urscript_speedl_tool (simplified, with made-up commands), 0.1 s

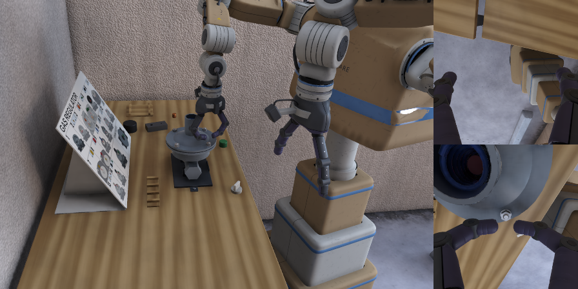R 7 570 1033, 0 100 1, 88 -1 48, 17, tips 0 -17 130, 0 17 131. L 178 393 616, 0 100 0, -41 0 91, 126, tips 0 75 146, 0 -74 147. Base. Camera 714, 3 49 87, 100 -5 0

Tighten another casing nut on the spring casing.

right: speedl(in_tool([0.025, -0.081, -0.025, -0.01, 0.00, 0.35]), a=5)
right: rq_move(222)
right: set_thumb([0.000, 0.000, 0.000])
right: set_index([0.000, 0.000, 0.000])
left: speedl(in_tool([0.000, 0.000, 0.000, 0.00, 0.00, 0.00]), a=5)
left: rq_move(0)
left: set_thumb([0.000, 0.000, 0.000])
left: set_index([0.000, 0.000, 0.000])
set_base([0.000, 0.000, 0.00])
